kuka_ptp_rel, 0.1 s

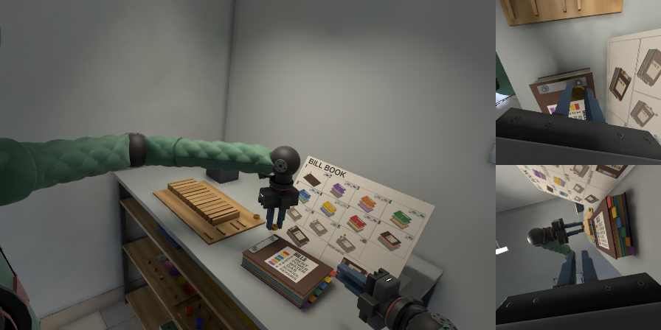R joints 73 66 -89 110 -2 34 -16, 731 -202 137, 20 98 -7, 0 -7 -100, 14. L joints 78 32 -77 99 -99 98 133, 792 63 104, 0 1 -100, 93 -37 0, 24. Torso joints 569. Base. Camera 139 -436 605, 67 65 -36, 72 -68 10

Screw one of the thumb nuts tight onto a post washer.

L: PTP_REL {A1 -0.28, A2 -0.06, A3 -0.18, A4 -0.07, A5 -0.30, A6 -0.30, A7 -0.02}
L: GRIP(0.4)
